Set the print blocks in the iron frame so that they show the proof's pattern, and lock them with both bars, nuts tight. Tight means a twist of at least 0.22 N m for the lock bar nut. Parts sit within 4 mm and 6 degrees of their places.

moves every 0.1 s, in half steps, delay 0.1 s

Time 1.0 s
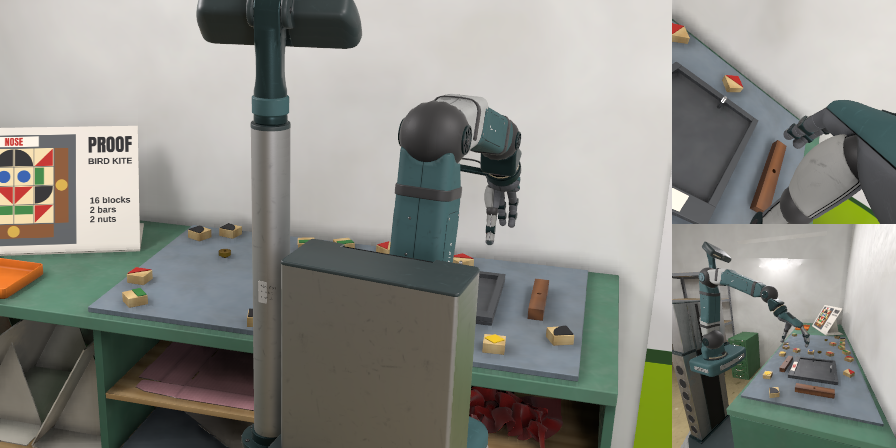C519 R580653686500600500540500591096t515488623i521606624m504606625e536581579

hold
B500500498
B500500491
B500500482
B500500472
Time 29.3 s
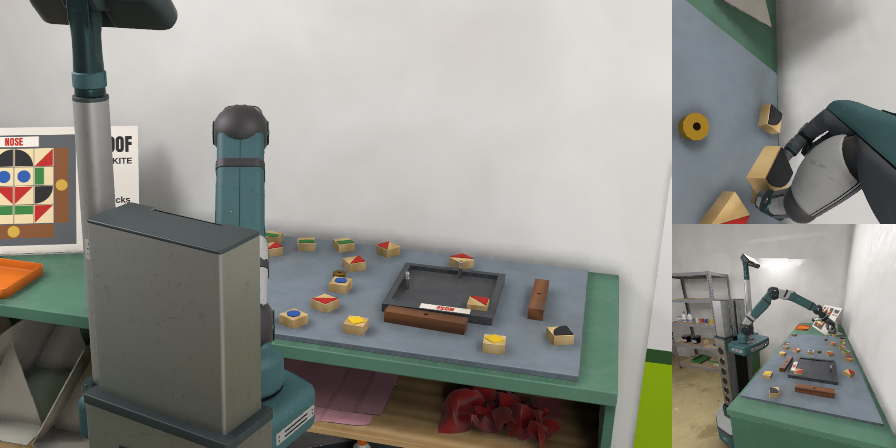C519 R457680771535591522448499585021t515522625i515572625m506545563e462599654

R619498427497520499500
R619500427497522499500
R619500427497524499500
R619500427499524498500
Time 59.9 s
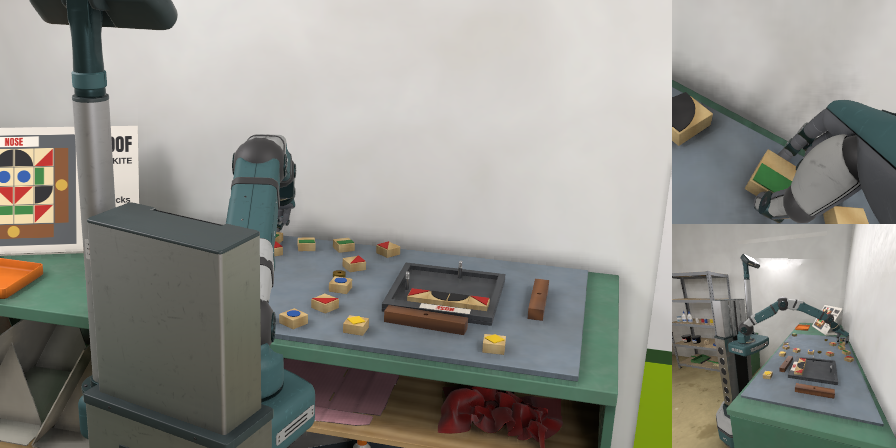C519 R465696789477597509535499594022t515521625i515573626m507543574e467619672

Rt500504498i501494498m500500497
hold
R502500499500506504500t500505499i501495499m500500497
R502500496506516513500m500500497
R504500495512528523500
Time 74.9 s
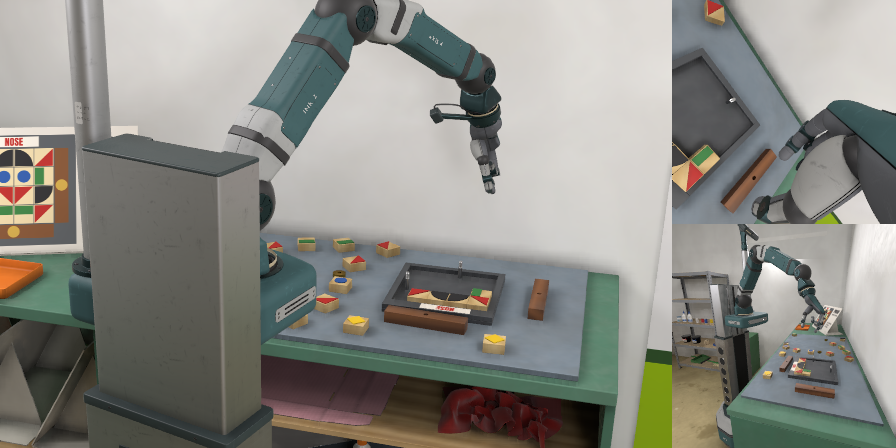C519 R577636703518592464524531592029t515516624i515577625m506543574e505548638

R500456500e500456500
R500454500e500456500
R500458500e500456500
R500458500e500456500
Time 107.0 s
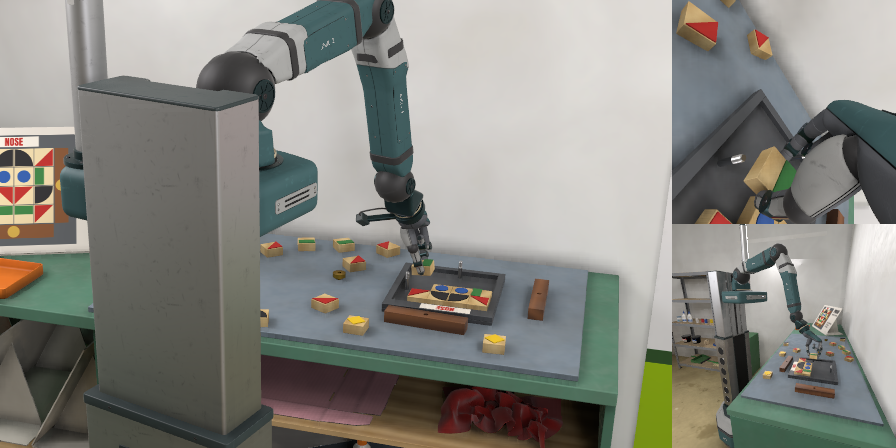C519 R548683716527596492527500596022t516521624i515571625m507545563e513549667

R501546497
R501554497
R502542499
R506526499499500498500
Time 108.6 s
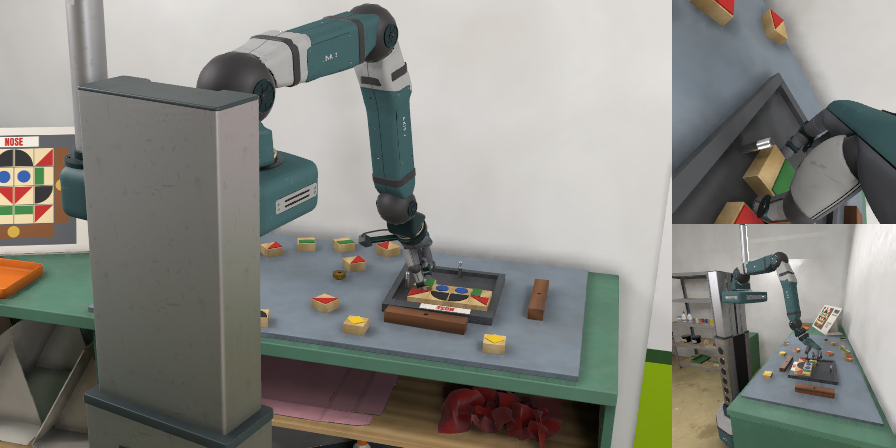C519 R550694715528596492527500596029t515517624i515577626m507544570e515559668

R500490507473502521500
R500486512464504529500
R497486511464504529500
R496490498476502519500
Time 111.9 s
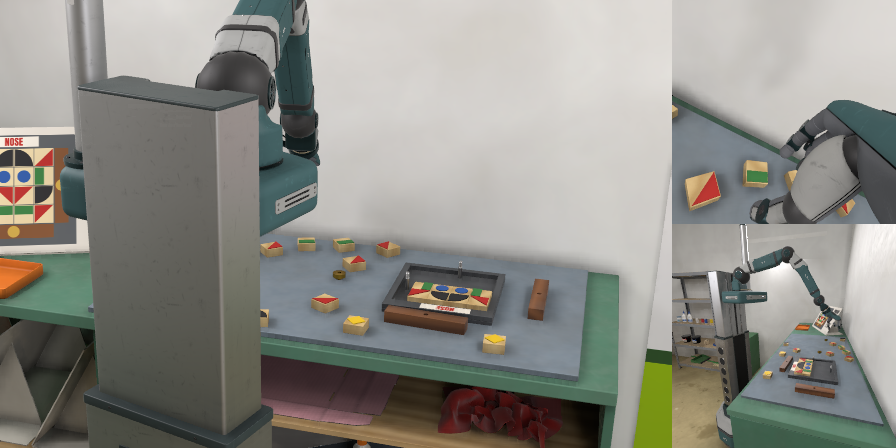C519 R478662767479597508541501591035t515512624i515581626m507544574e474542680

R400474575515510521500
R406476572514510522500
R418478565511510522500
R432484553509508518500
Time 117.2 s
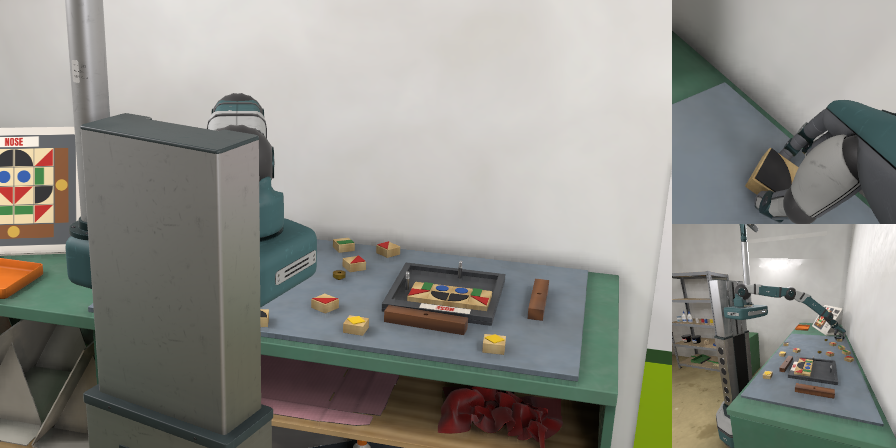C519 R440696792487599502507499600022t515521624i515572626m507544567e456602685

R492500495504446460500
R492500495507446461500
R494502494510448463500
R493502497515450463500
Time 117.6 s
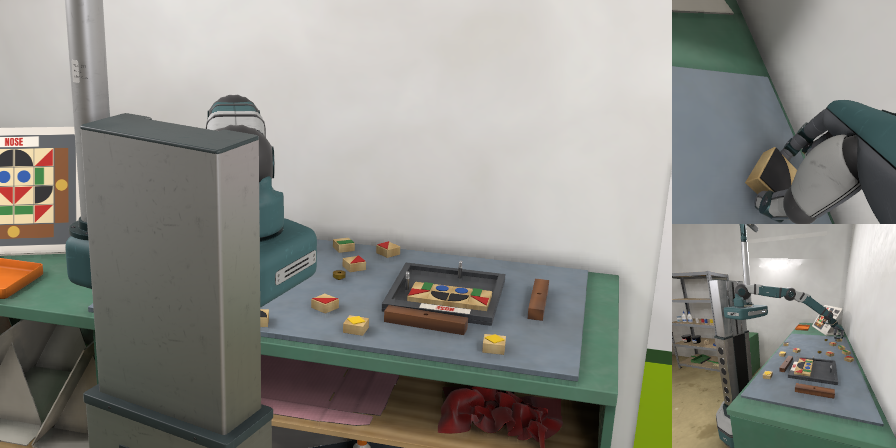C519 R440696791514599505469500595022t515521624i515572626m507544567e455603685

R495502496517454466500
R496502493516462469500
R497500495510476482500
hold
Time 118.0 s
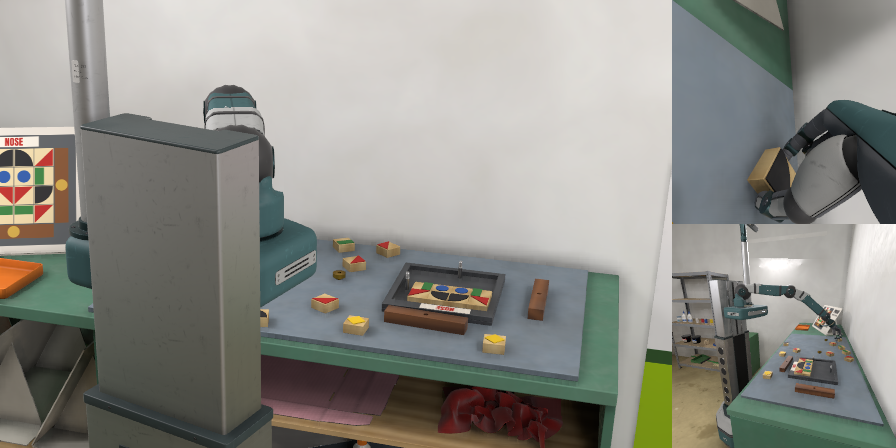C519 R439696791532592523442500581022t515521624i515572625m507544567e453598685

hold
R510470496500502500500t501508499i501492499m500500499
R522438489t501511498i501489498m500500498
R548418475500506500500t501512498m500500497
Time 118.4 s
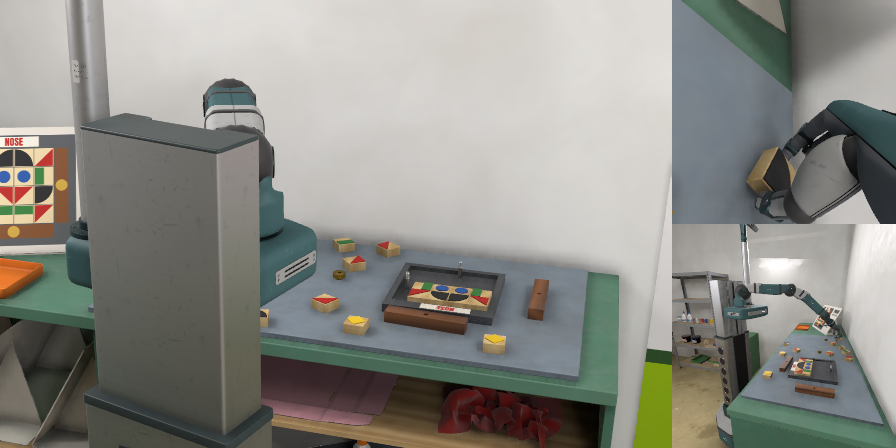C519 R440692791533591524441500581022t515521624i515572626m507544567e453595685

R576426460500512500500i501489498
R601452450500516500500m500501498
R614480442498518501500
R623496437498520501500
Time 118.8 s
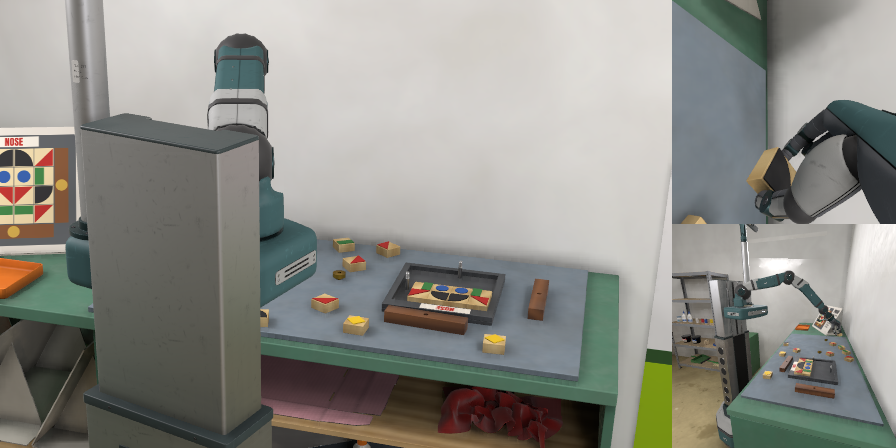C519 R456680782535591522448499585021t515522624i515572626m507545564e459574682

R626498437498520501500
R626500437499520498500
R626500437499520498500
R626500437498522501500
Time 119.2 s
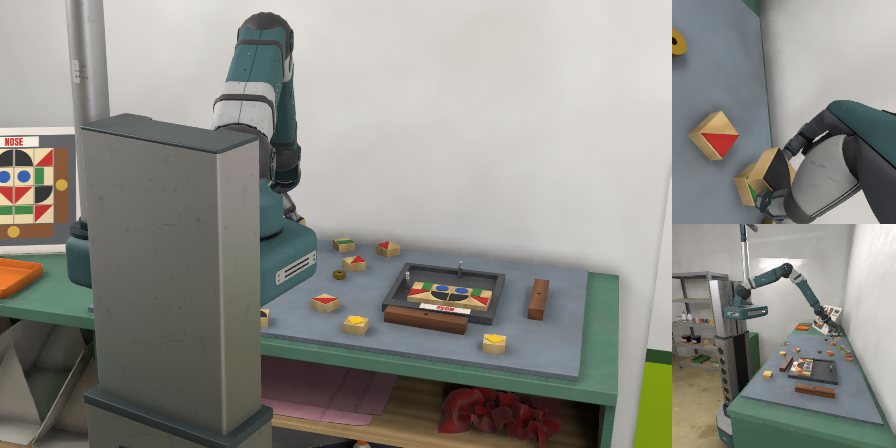C519 R481680769537591517460499592022t515522624i515572626m507545563e470564679

R626500437498524501500
R626500437500524500500
R624500438499522498500
R626500437499524498500
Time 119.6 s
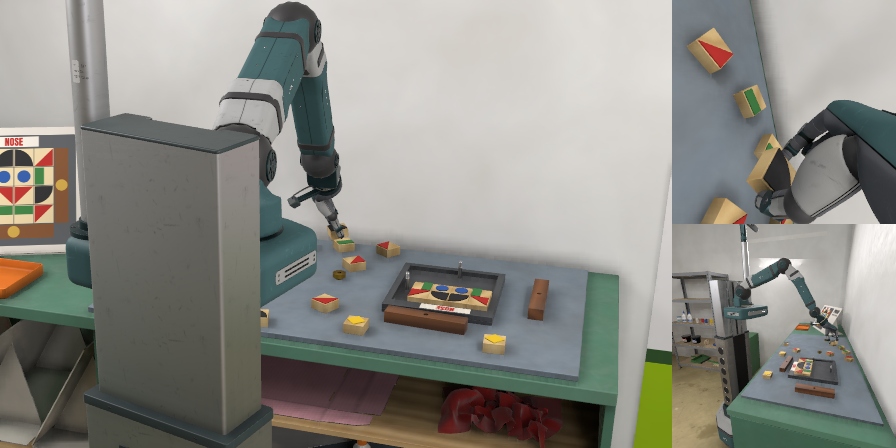C519 R506680756539592510476499597022t515522624i515572626m507545563e482559674

R626500437500524500500
R625500435500524500500
R625500435500524500500
R625500435500524500500
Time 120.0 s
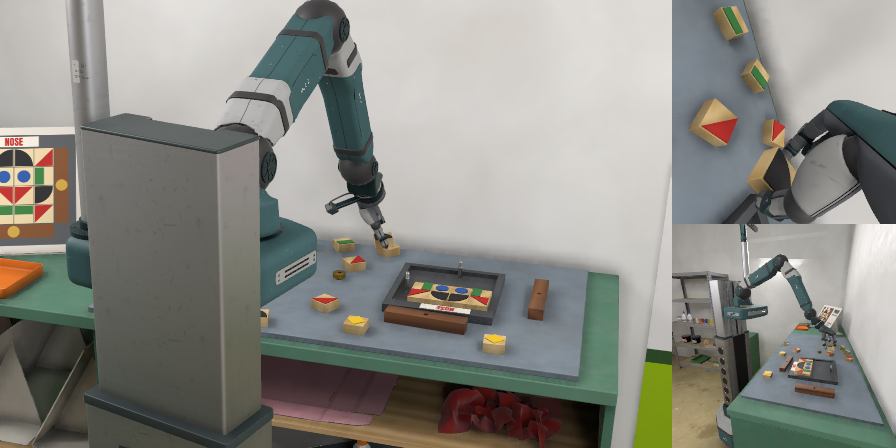C519 R531680743540591503493499600022t515522624i515572626m507545563e494557669

R626500437500524500500
R626500437500524500500
R625500435500524500500
R624498434500524500500
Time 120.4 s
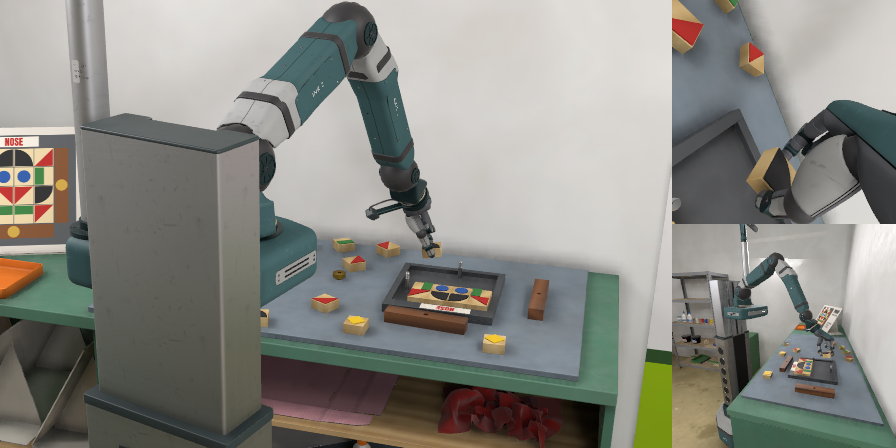C519 R556680730540592496511500599022t515522624i515572626m507545563e506557663

R618500437500522500500
R590512452500516500500
R558524469499510498500
R530520484
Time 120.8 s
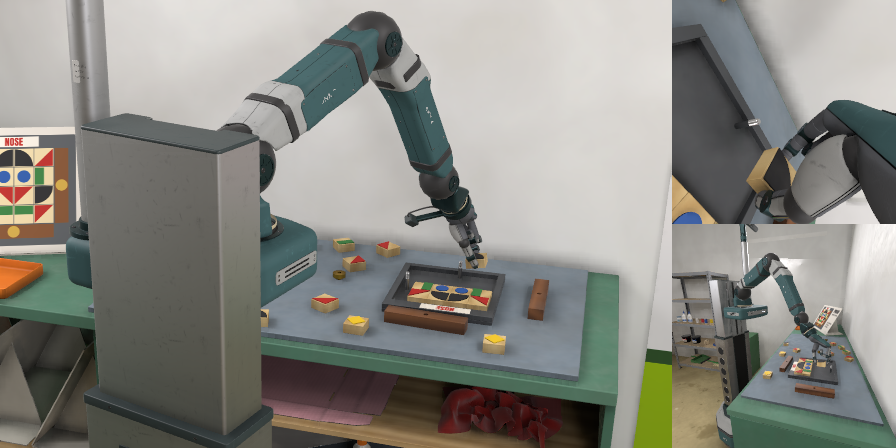C519 R576682719539592490525500597022t515522624i515572626m507545563e516560657

R510508494500502500500
hold
hold
hold
R499522498
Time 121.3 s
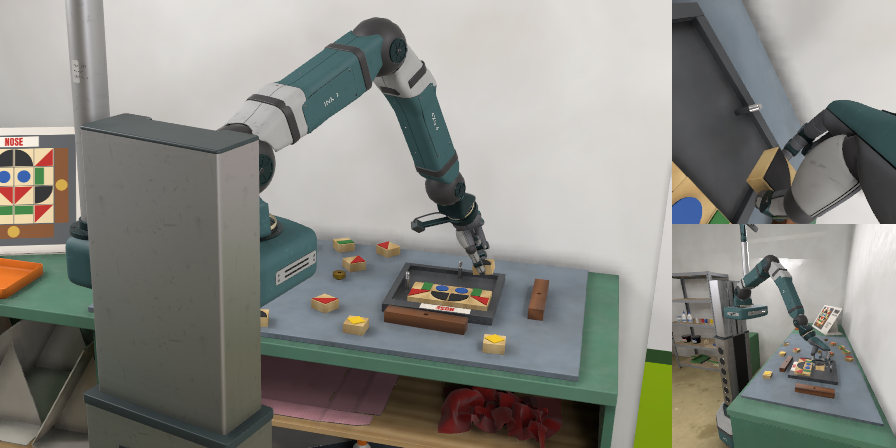C519 R579684718539592489527500596022t515522624i515572626m507545563e518563657

R499544498
R500552500
R503544501501500497500
R507526496
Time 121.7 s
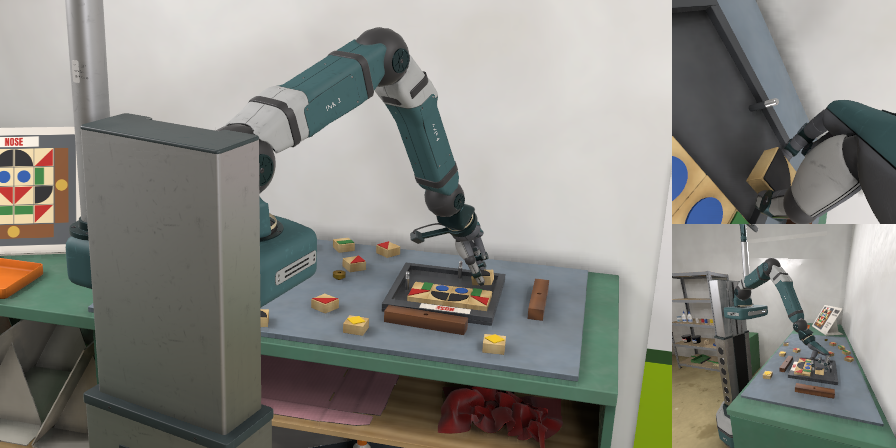C519 R579691718539592489527500596022t515522624i515572626m507545563e520568658

R511510495t501508498i501491498
R511500498499500498500t500503500i500497500
Rt500499500i500501500
Rt500497500i500504500
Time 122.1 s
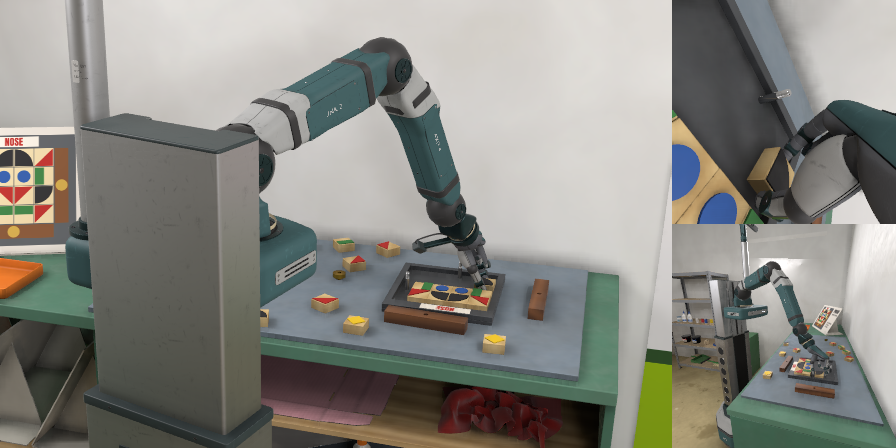C519 R580694717540591489527500596022t516521624i515572626m507545563e521571659

Rt500495500i500505500
Rt499495500i500505500m500499505
Rt500498500i500503500m500498507
Ri500501500m500498508
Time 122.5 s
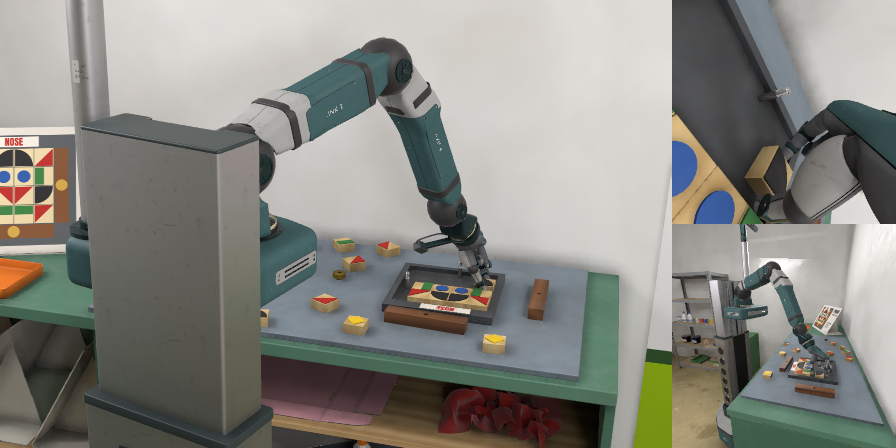C519 R581694717540591489526500596029t515517625i515577626m507545564e521571659

R500500500498500501500m500500506
R499498503494500509500
R500494504486502516500
R502490508478502525500m500500501
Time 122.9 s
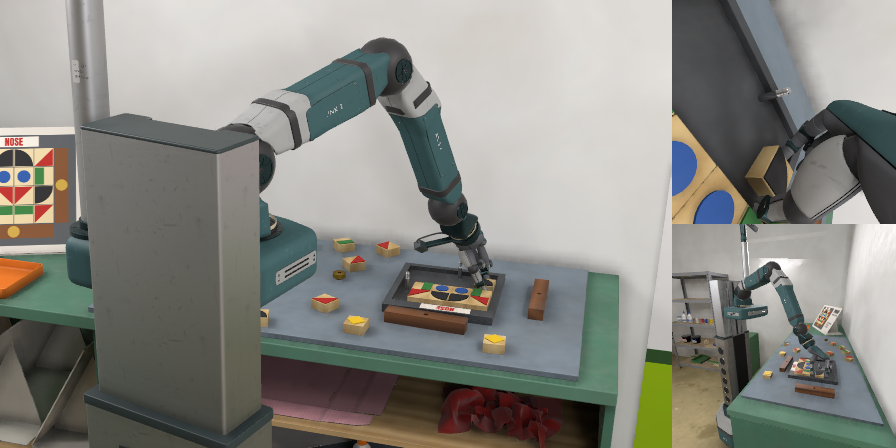C519 R581694717538592487527502596029t515516624i515578626m507544573e521572659

R502488508474504530500
R500488507474504530500
R500490504477502524500
R499494494487502513500
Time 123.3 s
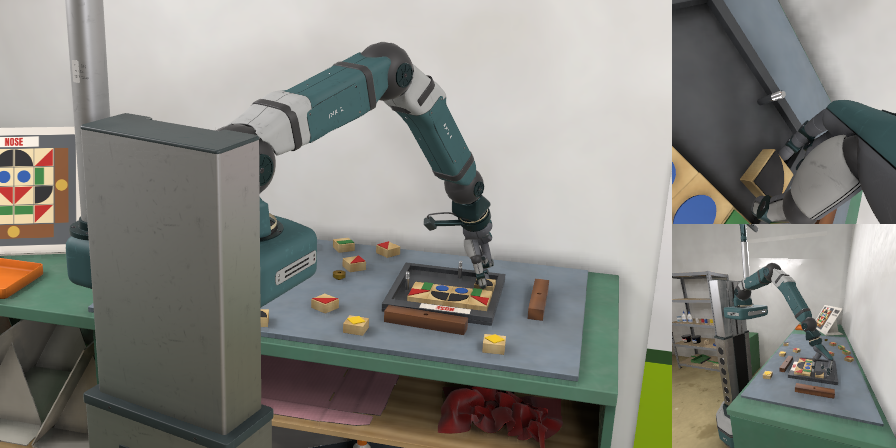C519 R580692718520594471526524594029t516516624i515578626m507544574e522574659

R498498482
R497500476
R496502474499498498500
R497502476
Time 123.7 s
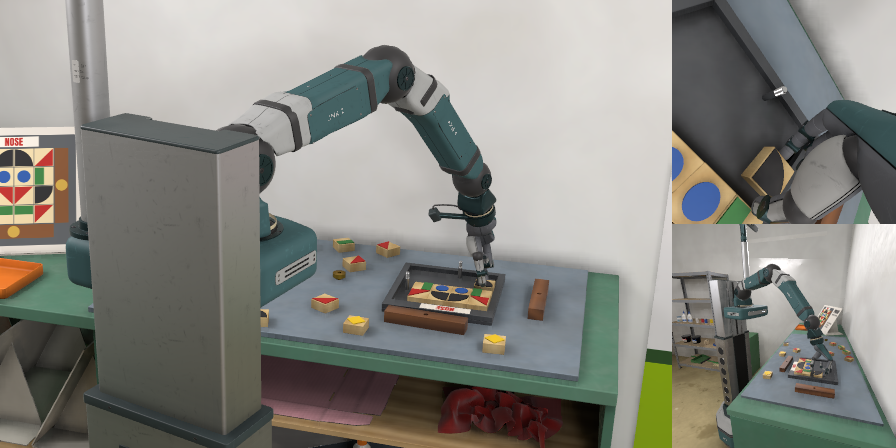C519 R580691715515593465526530592029t516516624i515578626m507543574e522574659

R500500477
hold
Ri500499500
R501502497500500500500
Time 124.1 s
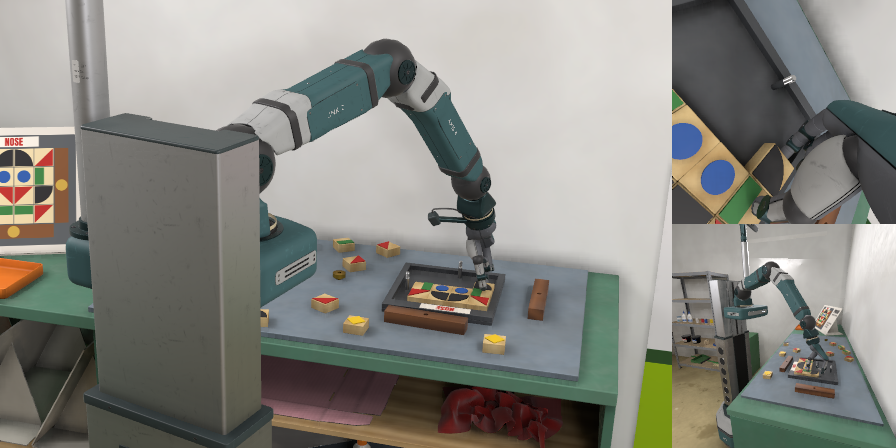C519 R579691711516592465525531592030t516516624i515579626m507543574e522572657

hold
Ri500497499
R500500500i500496499
R502500508
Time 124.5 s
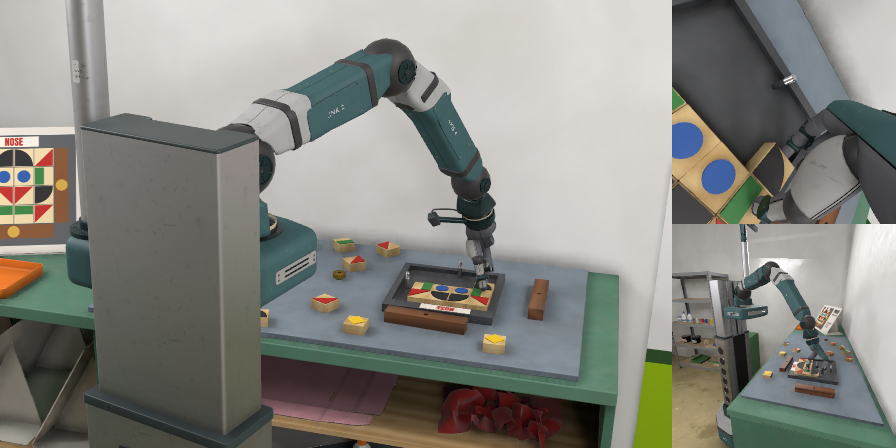C519 R579691711516592465525531592030t516516624i515579625m507543574e522572657

R504492514i500496500
R499464514
R491438520504506500500t499496500i500505500
R465444547516522504500
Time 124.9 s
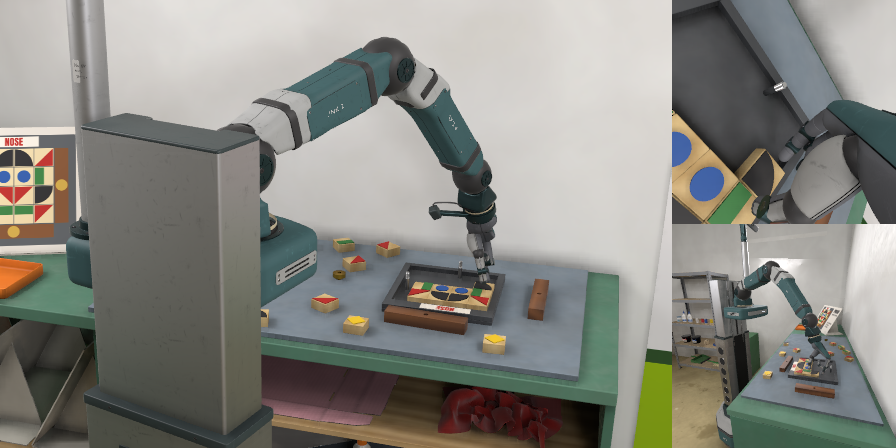C519 R580687713515593465525530592028t515516624i515575625m507543574e522571658

R439466580529538508500i500505500
R424488598535546511500
R421496605540548515500t500499500
R418500604542548519500
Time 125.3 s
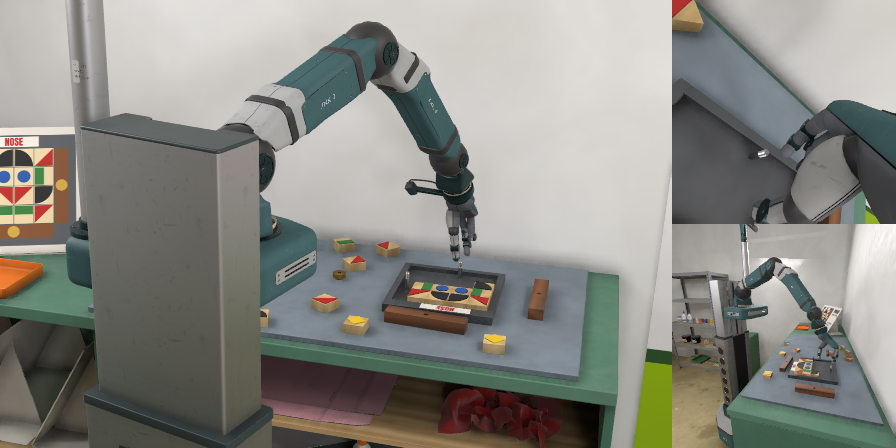C519 R567681730502598483548514587035t515513624i515581625m507543574e515565661

R417502602543546521500
R417502602542542523500
R421504597542540526500
R433504583536534525500
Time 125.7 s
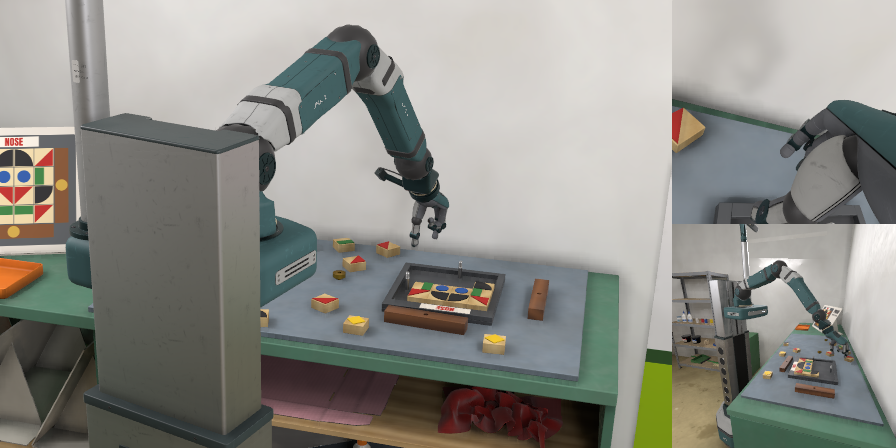C519 R550681752486598514572501569035t515512624i515581625m507543574e507568668

R448504565527526521500
R471500537516514511500
R487500513
hold
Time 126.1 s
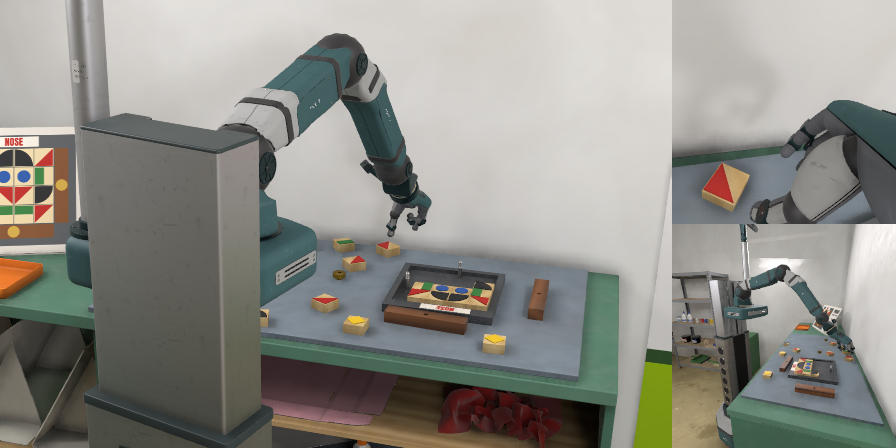C519 R541681764478592533582500557035t515512624i515581625m507543574e502572673

R500500500500500500500
hold
R497502502
R488514515500498500500
